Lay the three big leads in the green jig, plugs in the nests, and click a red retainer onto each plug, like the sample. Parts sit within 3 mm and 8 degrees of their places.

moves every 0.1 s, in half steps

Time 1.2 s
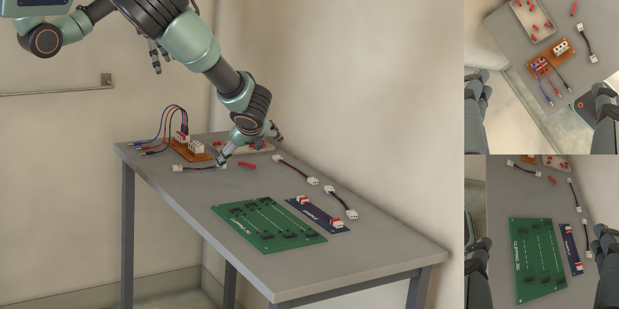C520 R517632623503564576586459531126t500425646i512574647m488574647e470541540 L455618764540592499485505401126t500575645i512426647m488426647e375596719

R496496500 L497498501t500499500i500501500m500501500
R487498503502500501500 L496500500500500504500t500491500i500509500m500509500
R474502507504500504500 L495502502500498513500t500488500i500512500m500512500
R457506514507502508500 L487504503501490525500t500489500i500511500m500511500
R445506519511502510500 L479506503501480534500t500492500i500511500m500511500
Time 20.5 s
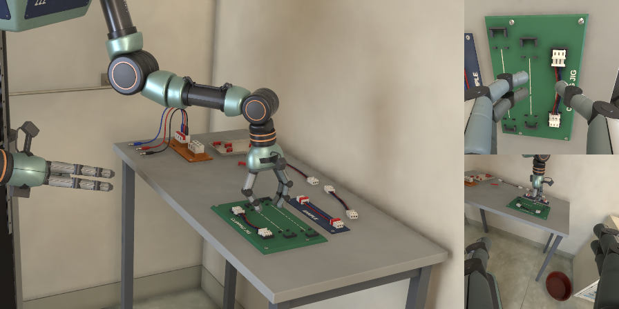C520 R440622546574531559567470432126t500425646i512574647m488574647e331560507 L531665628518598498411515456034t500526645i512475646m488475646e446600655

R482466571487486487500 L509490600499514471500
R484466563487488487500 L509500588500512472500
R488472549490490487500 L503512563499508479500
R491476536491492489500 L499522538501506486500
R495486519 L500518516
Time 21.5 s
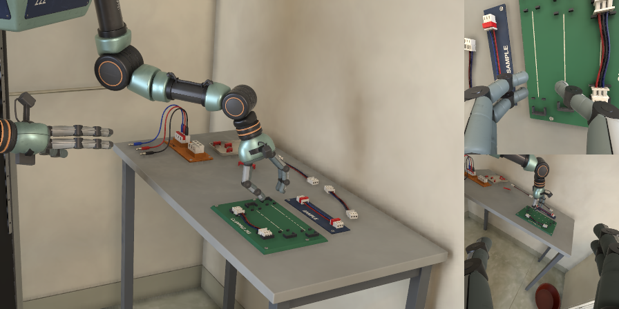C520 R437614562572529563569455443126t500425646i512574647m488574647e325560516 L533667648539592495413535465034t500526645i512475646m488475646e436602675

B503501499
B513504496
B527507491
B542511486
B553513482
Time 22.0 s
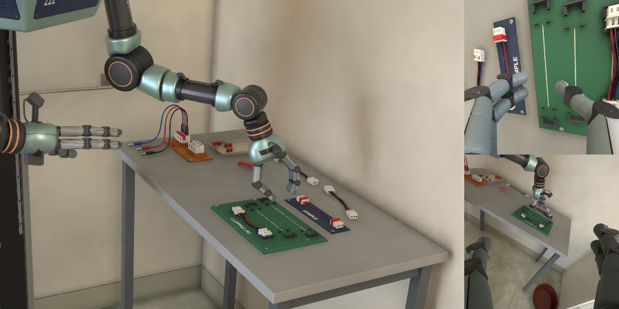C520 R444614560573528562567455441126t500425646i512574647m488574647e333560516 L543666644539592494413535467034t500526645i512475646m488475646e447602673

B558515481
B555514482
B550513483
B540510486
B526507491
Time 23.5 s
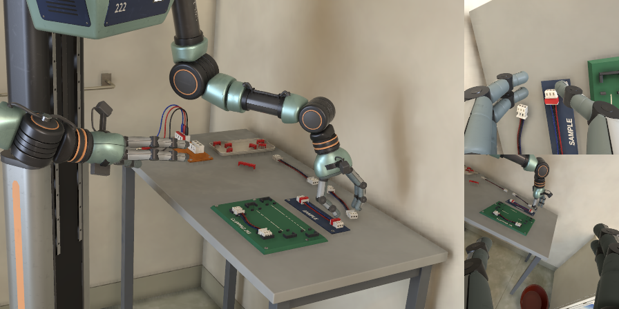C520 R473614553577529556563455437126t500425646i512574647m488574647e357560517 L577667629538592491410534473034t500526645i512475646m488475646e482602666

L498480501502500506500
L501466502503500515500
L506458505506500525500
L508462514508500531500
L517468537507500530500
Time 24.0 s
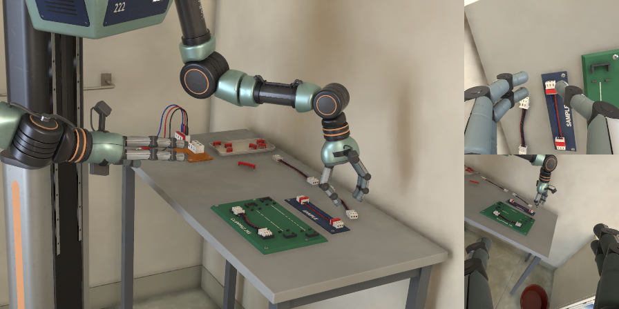C520 R473614553577529556563455437126t500425646i512574647m488574647e357560517 L577660631523597495406521474034t500526645i512475646m488475646e491601665

L525480561508500524500
L531502582505500514500
L531524586503500508500
L527544574503502510500
L522556556503502518500
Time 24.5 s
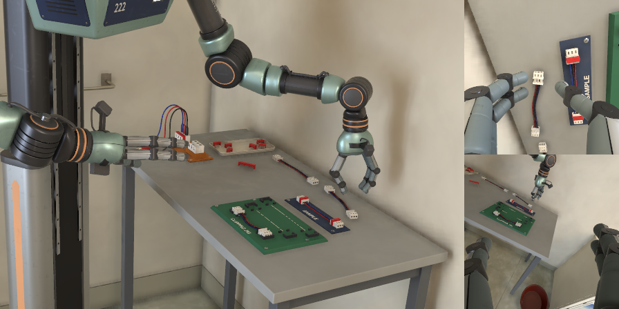C520 R473614554577529556563455437126t500425646i512574647m488574647e357560517 L585663649509600499403508475034t500526645i512475646m488475646e504594672

L512556533502500516500
L504544512500500510500
L500526503
hold
hold
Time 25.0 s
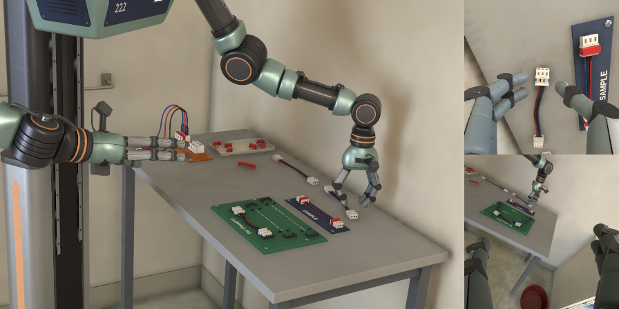C520 R473614553577529556563455437126t500425646i512574647m488574647e357560517 L587672654500600500403500476034t500526645i512475646m488475646e512591669

hold
L496516501
L496534501
L497534500
L497522500
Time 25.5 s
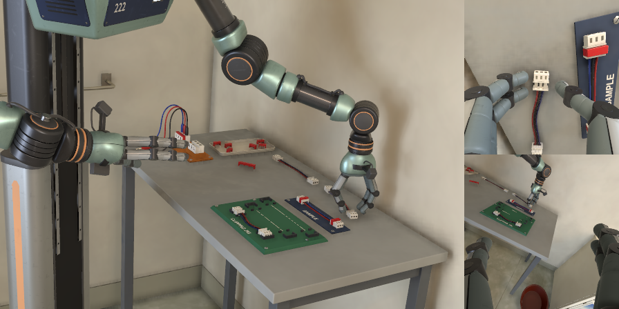C520 R473614553577529556563455437126t500425646i512574647m488574647e357560517 L586678654500600500403500476034t500526645i512475646m488475646e513591667

L498512501
L498508501
hold
hold
Lt500496500i500504500m500504500
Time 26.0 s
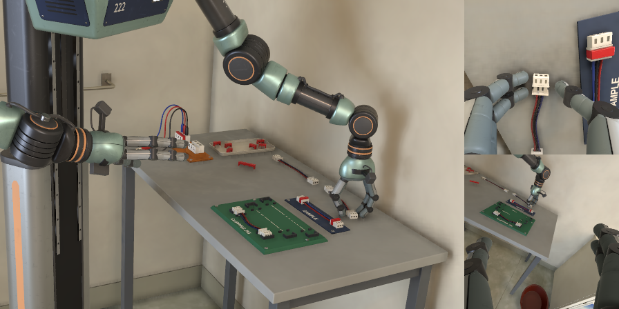C520 R473614553577529556563455437126t500425646i512574647m488574647e357560517 L586680654500600500403500476033t500526645i512475646m488475646e513590666

Lt500495500
Li500504500m500504500
Lt500495500i500504500m500504500
Lt500495500i500504500m500504500
Lt500495500i500504500m500504500
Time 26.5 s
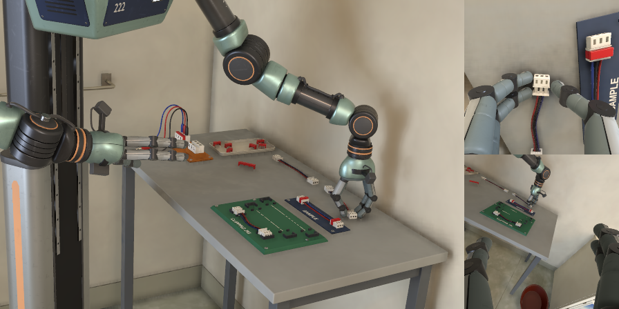C520 R473614553577529556563455437126t500425646i512574647m488574647e357560517 L586680654500600500403500476021t500520645i512481646m488481646e513590666

Lt500495500i500504500m500504500
Lt500495500i500504500m500505500
Lt500500499i500505500m500499500
Lt500494498i500503499m500504499
Lt500488495i500507497m500508497
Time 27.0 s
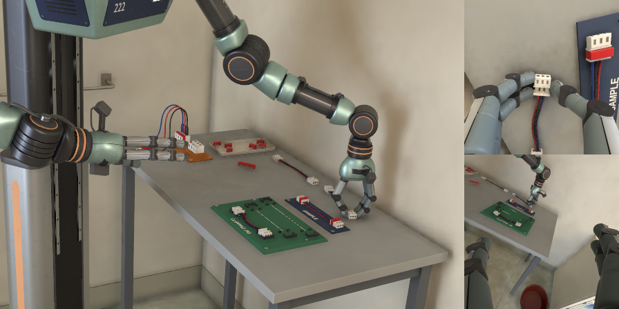C520 R473614553577529556563455437126t500425646i512574647m488574647e357560517 L586680654500600500403500476018t500519646i512484647m488483647e514590666

Lt500483494i500509496m500512496
Li500510496
Li500511496
Lm500512496
L500500503501500502500
hold
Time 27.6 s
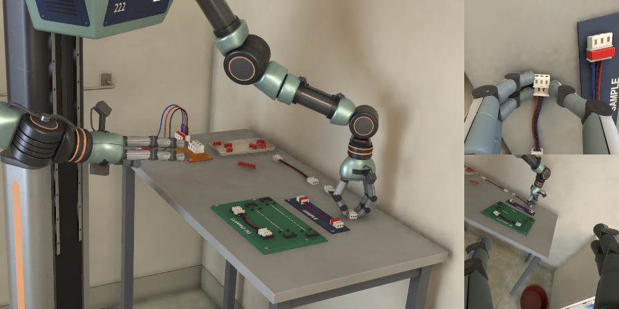C520 R473614553577529556563455437126t500425646i512574647m488574647e357560517 L586680654500600500403500476016t500517645i512484646m488483646e514590665

hold
L497476502500500497500
L497450502500500493500
L496438501499500481500
L494436499499498468500
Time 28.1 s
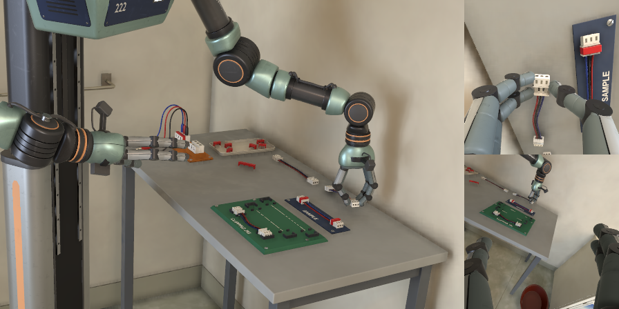C520 R473614553577529556563455437126t500425646i512574647m488574647e357560517 L586670654509600500403509476016t500517645i512484646m488483646e507593671

L488442497498498464500
L483446490497498462500
L474446482495498464500
L461442471495496466500
L446442458492492479500
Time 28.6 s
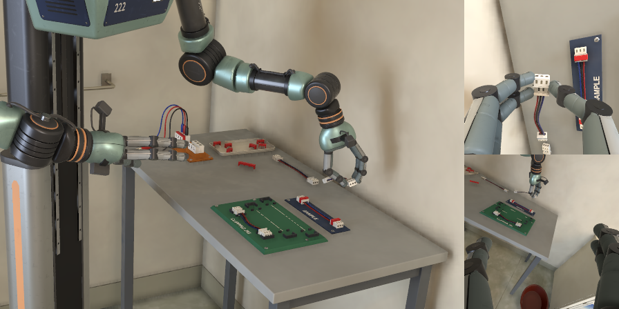C520 R473614553577529556563455437126t500425646i512574647m488574647e357560517 L580655649540592498412538472016t500517645i512484646m488483646e486597683

L434448444488490494500
L424458434487490502500
L420472432485490506500
L418486433485490506500
L417494432486490508500
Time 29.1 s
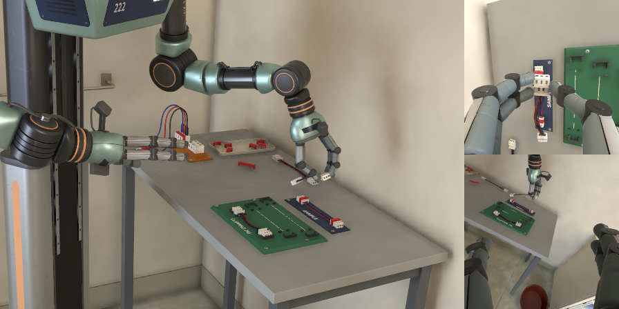C520 R473614553577529556563455437126t500425646i512574647m488574647e357560517 L559647632538592490414531459016t500517645i512484646m488483646e469601676

L425504436491490519500
L438514446497492530500
L456522458503492535500
L469528468510494537500
L479534478513496535500
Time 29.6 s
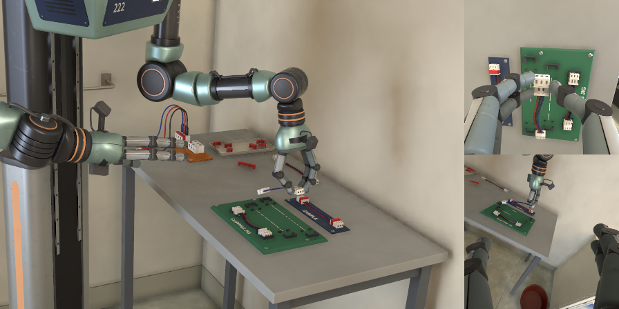C520 R472614553577529556563455437126t500425646i512574647m488574647e357560517 L546653619513599494412509453016t500517645i512484646m488483646e465603656

L484538485513496530500
L491542492510496520500
L495542496506498511500
L498528501
hold
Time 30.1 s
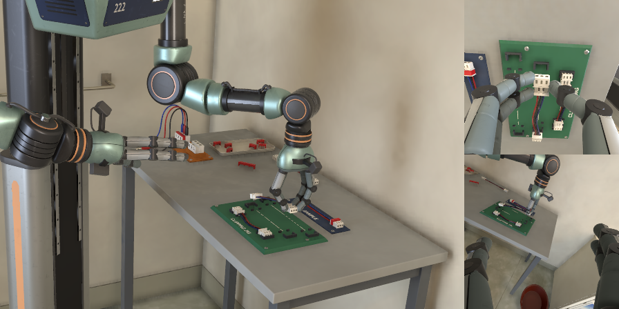C520 R473614553577529556563455437126t500425646i512574647m488574647e357560517 L544662618500600501413500451016t500517645i512484646m488483646e471603650

hold
hold
hold
hold
hold
L496508505
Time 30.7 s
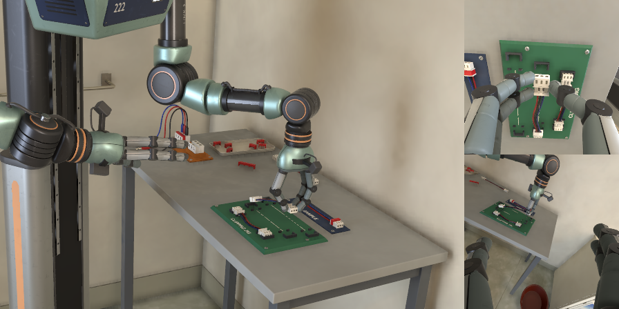C520 R473614553577529556563455437126t500425646i512574647m488574647e357560517 L544662618500600500413500451016t500517645i512484646m488483646e471603650

L493518510
L494522512
L496518508
L498520504
L500526503
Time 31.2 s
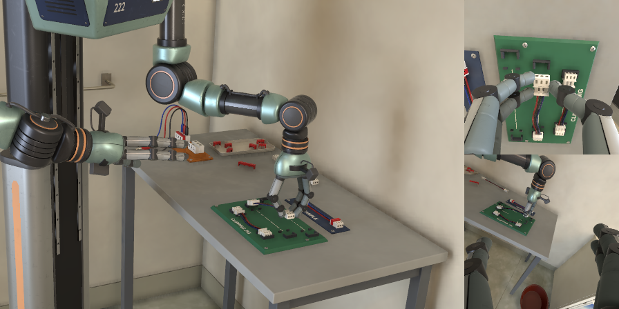C520 R473614553577529556563455437126t500425646i512574647m488574647e357560517 L542667619500600500413500451016t500517645i512484646m488483646e470603652

L502526499
L502524499
L500524497
L502522499
L502514499
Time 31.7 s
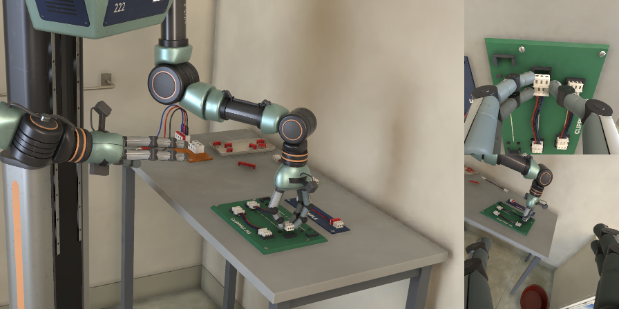C520 R473614553577529556563455437126t500425646i512574647m488574647e357560517 L543674619500600500413500451016t500517645i512484646m488483646e472603651

L500504500
hold
hold
hold
L501502502498500501500
L501506502
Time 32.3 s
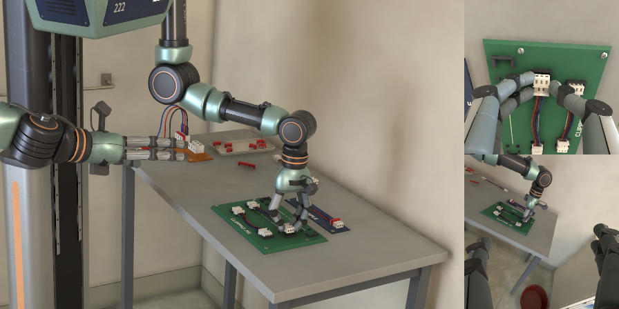C520 R473614553577529556563455437126t500425646i512574647m488574647e357560517 L543675618500600500413500451016t500517645i512484646m488483646e472603651

L502506503
L501506502
hold
L498502501
L498502501499500498500
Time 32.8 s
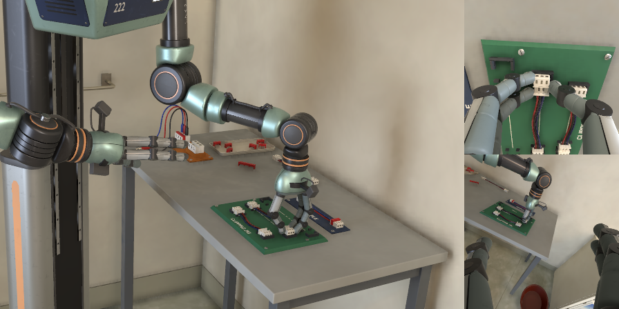C520 R473614553577529556563455437126t500425646i512574647m488574647e357560517 L543677619500600500413500451016t500517645i512484646m488483646e473603651

hold
hold
Lt500490496i500508497m500510496
Lt500496499i500503499m500503499
Lt500501500i500499500m500499500
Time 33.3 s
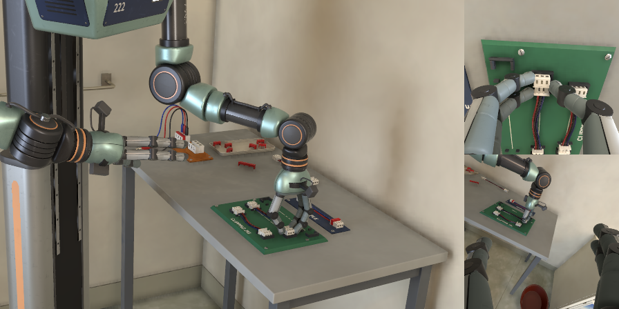C520 R473614553577529556563455437126t500425646i512574647m488574647e357560517 L543677619500600499413500451017t500518646i512484646m488483646e472603652

Lt500502500i500498500m500498500
Lt500503499i500496500m500496500
Lt500503499i500495500m500496500
Lt500506500i500491501m500494500
hold
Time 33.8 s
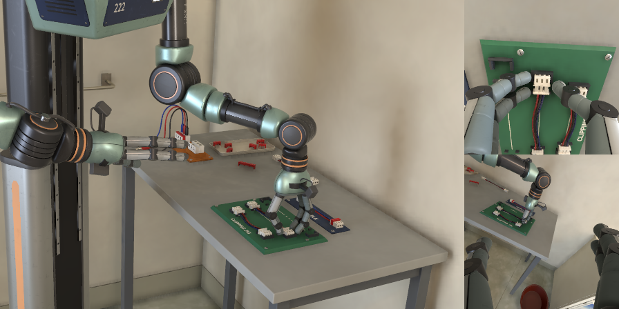C520 R473614553577529556563455437126t500425646i512574647m488574647e357560517 L543677619500600499413500451029t500523645i512477646m488477647e472603652

Li500496500
Li500499500
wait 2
L500480503496500495500
L500462503493500488500
L497460510489500478500
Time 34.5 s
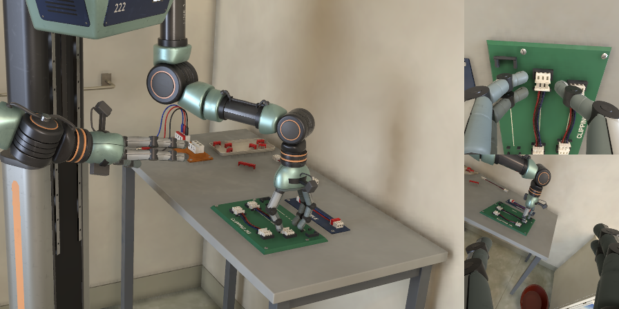C520 R473614553577529556563455437126t500425646i512574647m488574647e357560517 L544673619504600497413502451033t500526645i512475646m488475647e470603653

L499466518487500470500
L503470538487500465500
L509472553488500464500
L518474579497498470500
L525478598506498478500
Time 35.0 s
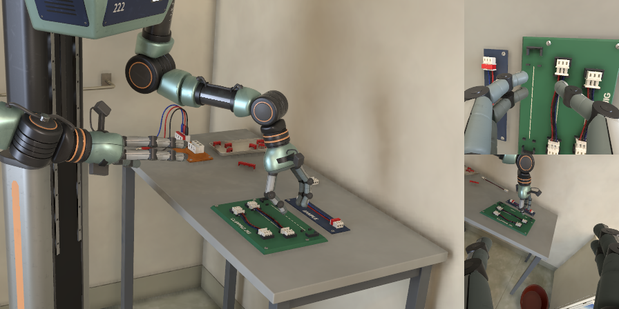C520 R472614553577529556563455437126t500425646i512574647m488574647e357560517 L546665630532594489416523450033t500526645i512475646m488475647e456601670

L530484607510498487500
L530488607514498495500
L531492609515496497500
L531494609516496498500
L528498606514496499500
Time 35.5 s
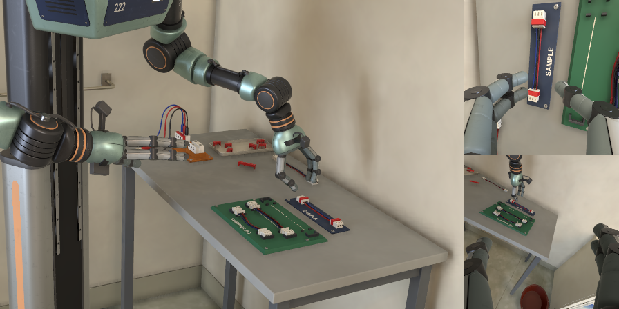C520 R473614553577529556563455437126t500425646i512574647m488574647e357560517 L554662658538592501419534451033t500526645i512475646m488475647e464592697

L530498607514498499500
L529502610514498502500
L531506609512498503500
L531510606508498511500
L530512605502498523500
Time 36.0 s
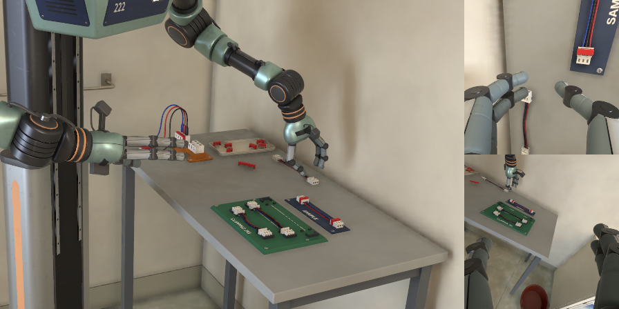C520 R473614553577529556563455437126t500425646i512574647m488574647e357560517 L562664687535593511419536454033t500526645i512475646m488475647e476579714

L528514591495498531500
L523516572491500534500
L518518554488500534500
L512520536487500530500
L505524521489500523500
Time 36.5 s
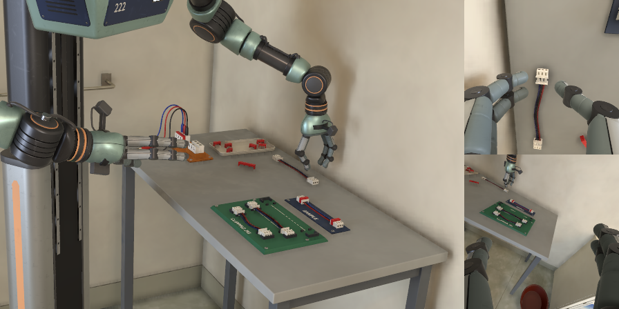C520 R473614554577529556563455437126t500425646i512574647m488574647e357560517 L567669705507600503413507452033t500526645i512475646m488475647e492576713

L503528510493500515500
L500518503498500507500
hold
hold
hold
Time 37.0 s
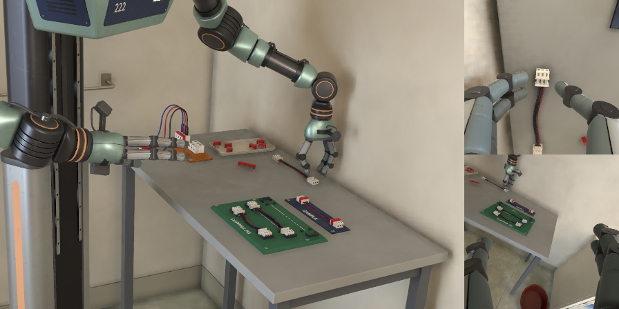C520 R473614553577529556563455437126t500425646i512574647m488574647e357560517 L567673706500600500413500452033t500526645i512475646m488475647e496580708

hold
hold
hold
L499498498
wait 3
L497516500
L496532501
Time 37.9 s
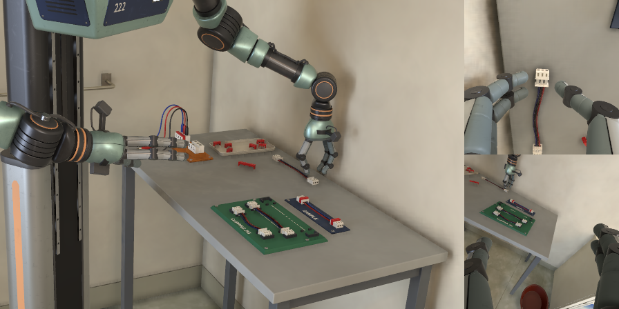C520 R473614553577529556563455437126t500425646i512574647m488574647e357560517 L567673706500600500413500452033t500526645i512475646m488475647e496580707

L496532501
L498522501
L500514500
L498508501
hold
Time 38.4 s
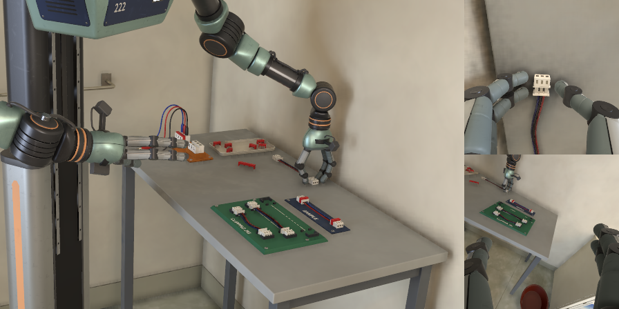C520 R473614553577529556563455437126t500425646i512574647m488574647e357560517 L567680706500600500413500452033t500526645i512475646m488475646e497583703

L497502500
Lt500496500i500504500m500504500
Lt500495500
Li500505500m500505500
Lt500495500i500504500m500504500
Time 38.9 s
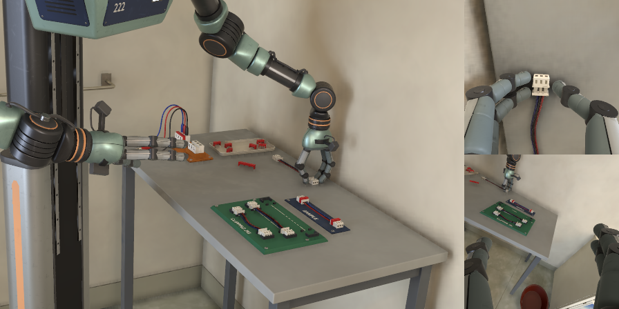C520 R472614553577529556563455437126t500425646i512574647m488574647e357560517 L566680706500600500412500452026t500522645i512479646m488479646e497583703

Lt500495500i500504500m500504500
Lt500495500i500504500m500504500
Lt500495500i500504500m500504500
Lt500494500i500504500m500505500
Lt500499500i500505500m500499500
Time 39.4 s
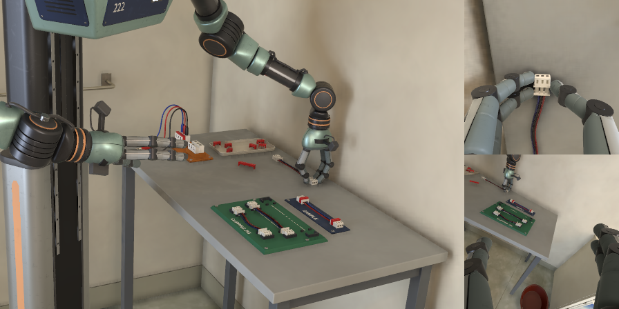C520 R472614553577529556563455437126t500425646i512574647m488574647e357560517 L566680706499600500412499452019t500519646i512484647m488483647e497583703

Lt500497499i500501500m500501500
Lt500492497i500504498m500505498
Lt500485495i500507497m500510497
Lt500483493i500511496m500512496
L500502500
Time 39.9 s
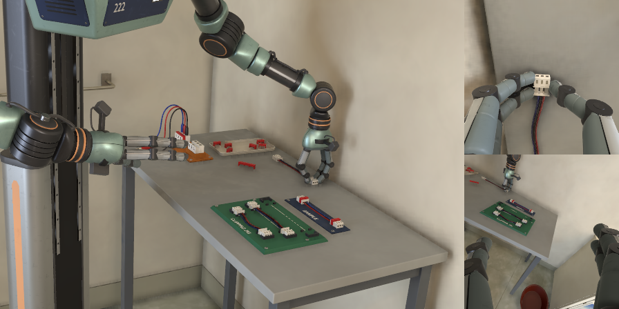C520 R473614553577529556563455437126t500425646i512574647m488574647e357560517 L567680706500600500412500452016t500517645i512484646m488483646e497583703

Lm500512496
Li500512496
hold
L500498500
L500478500
L500452500502500496500
L498430501508502487500
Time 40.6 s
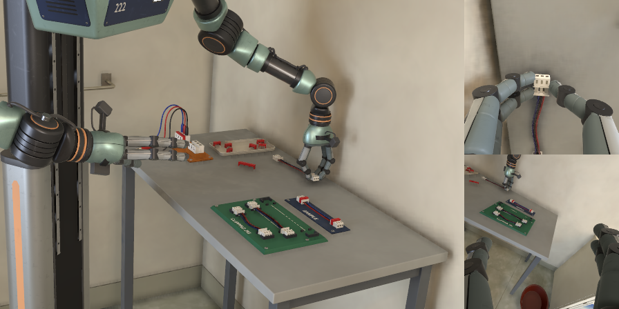C520 R473614553577529556563455437126t500425646i512574647m488574647e357560517 L567675706501600501413501452016t500517645i512484646m488483647e495581706

L495416496511500477500
L493408483513500473500
L489408466511500474500
L490418443504500485500
L491430427496500495500
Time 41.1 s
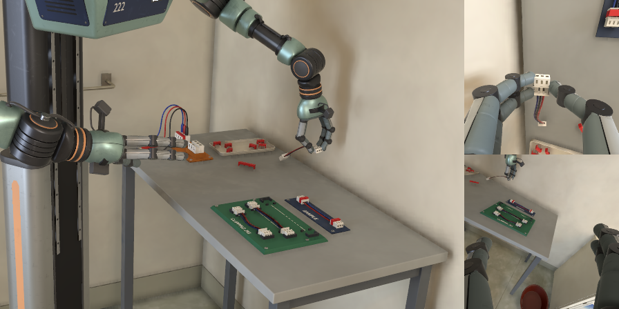C520 R472614554577529556563455437126t500425646i512574647m488574647e357560517 L565653700521597510415523453016t500517645i512484646m488483647e490560725

L490440416494500499500
L488448410494500499500
L485460406494500495500
L485466402494502489500
L482472399495502486500
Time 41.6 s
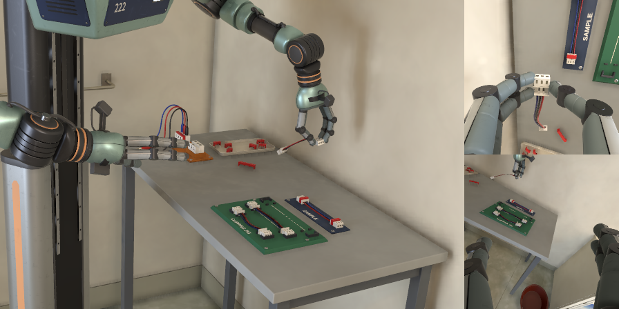C520 R473614553577529556563455437126t500425646i512574647m488574647e357560517 L563641676525597505415524452016t500517645i512484646m488483647e489564723

L484478397493500488500
L485486399490500487500
L485490399490502487500
L485496399488502491500
L486502396489502498500
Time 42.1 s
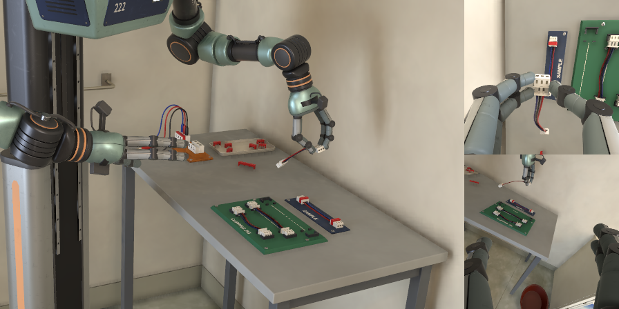C520 R473614553577529556563455437126t500425646i512574647m488574647e357560517 L559637649535593497418529451016t500517645i512484646m488483647e476591699

L489510404491502512500
L491518410496502525500
L495524422502502533500
L495530439506500535500
L497540455508500534500
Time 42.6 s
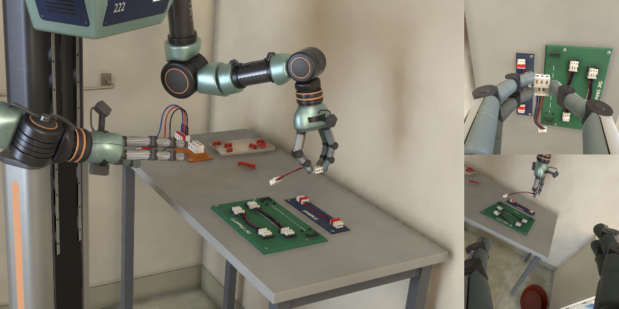C520 R473614553577529556563455437126t500425646i512574647m488574647e357560517 L556642627515599495413511451016t500517645i512484646m488483647e479603665

L497548470509500528500
L497548485506500518500
L498546494503500508500
L498530501500500503500
hold
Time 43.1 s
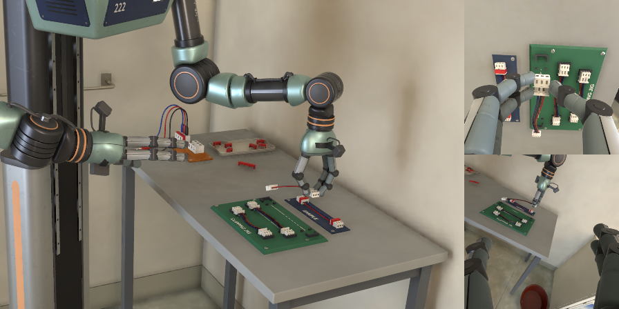C520 R473614553577529556563455437126t500425646i512574647m488574647e357560517 L556654623500600500412500452016t500517645i512484646m488483647e484602656

L500500503500500500500
hold
hold
hold
Lt500486495i500512495m500513495
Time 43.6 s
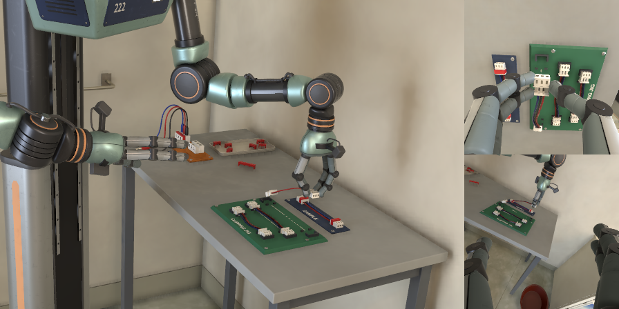C520 R473614553577529556563455437126t500425646i512574647m488574647e357560517 L556654623500600500412500452016t500517645i512484646m488483647e484602656

hold
hold
hold
L496504508500498500500
L492512513
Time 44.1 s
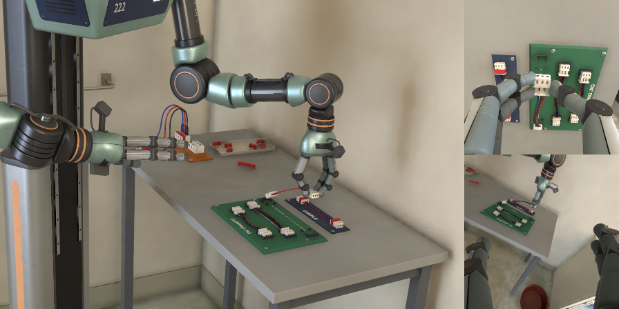C520 R473614553577529556563455437126t500425646i512574647m488574647e357560517 L556654623500600500413500452016t500518646i512485646m488484646e484602656

L492516513
L494518509
L500524503
L502530499
L502532493
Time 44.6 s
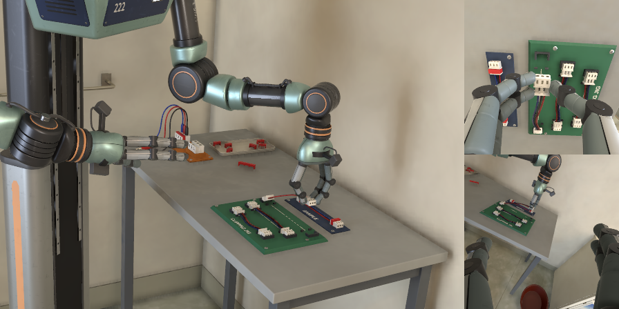C520 R473614553577529556563455437126t500425646i512574647m488574647e357560517 L555661624499600500413499451016t500518646i512485646m488484646e483603657

L504530492
L504528492
L504528495
L502530496
L500530497
